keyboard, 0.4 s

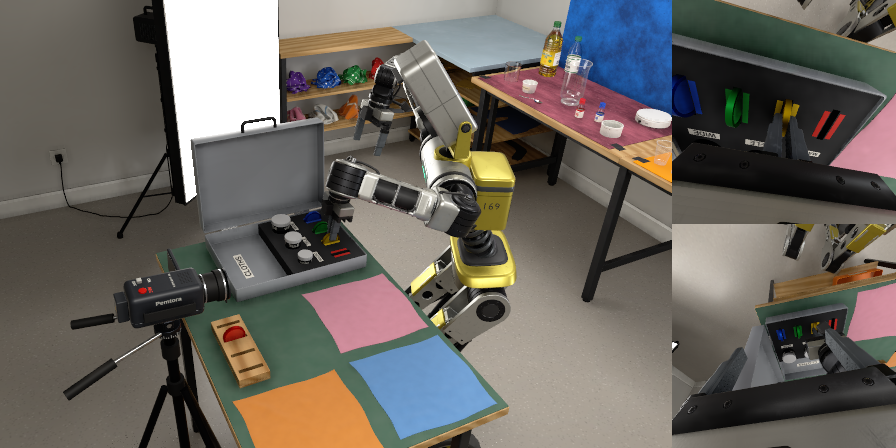R 119 847 1772, -23 97 -13, 47 -1 -88, 110. L 18 1068 1604, -16 98 -8, 44 0 -90, 7. Base. Camera 1130, 2 54 84, 100 -3 0

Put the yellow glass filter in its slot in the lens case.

L> z17
